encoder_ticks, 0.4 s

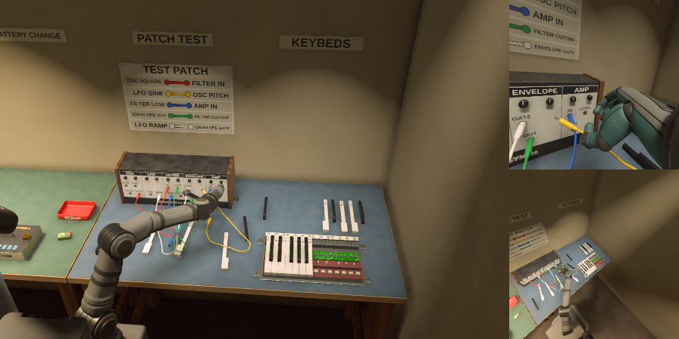R joints 27 23 -14 85 82 31 -42, 602 -271 125, 65 33 -69, 67 -69 29, 11, tips 14 23 90, 14 56 92, 6 36 62. Torso joints 377. Base. Camera -783 -554 1244, 81 7 -58, 9 -100 0
2353,2311,1888,3017,2984,2397,1569,11,14,23,90,14,56,92,6,36,62,377,0,0,2048

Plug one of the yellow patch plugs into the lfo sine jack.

2337,2322,1898,3012,2993,2372,1566,11,14,22,90,14,56,92,6,36,62,377,0,0,2048
